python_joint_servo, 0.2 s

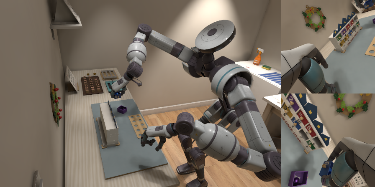R joints 147 40 -121 117 62 -78 64, 720 -185 176, -2 -45 -89, 99 13 -9, 27, tips 21 26 153, 22 90 154, 9 56 78. L joints 49 64 -9 123 69 -66 7, 654 332 151, 13 -7 -99, -86 49 -15, 36, tips 22 -19 153, 21 -97 154, 9 -54 92. Torso joints 386. Base. Camera 972 1013 909, -29 -81 -51, -95 31 5
right.servo_j([2.574, 0.699, -2.119, 2.047, 1.080, -1.353, 1.114])
right.gripper.move(0.027)
right.move_thumb(0.021, 0.026, 0.153)
right.move_index(0.022, 0.090, 0.154)
right.move_middle(0.009, 0.056, 0.078)
left.servo_j([0.859, 1.122, -0.158, 2.151, 1.204, -1.160, 0.121])
left.gripper.move(0.036)
left.move_thumb(0.022, -0.019, 0.153)
left.move_index(0.021, -0.097, 0.154)
left.move_middle(0.009, -0.054, 0.092)
torso.move(0.386)
base.move(0.000, 0.000, 0.000)

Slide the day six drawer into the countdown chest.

right.servo_j([2.578, 0.758, -2.124, 2.103, 1.019, -1.172, 0.898])
right.gripper.move(0.012)
right.move_thumb(0.022, 0.044, 0.149)
right.move_index(0.024, 0.071, 0.150)
left.servo_j([0.861, 1.123, -0.158, 2.152, 1.204, -1.162, 0.122])
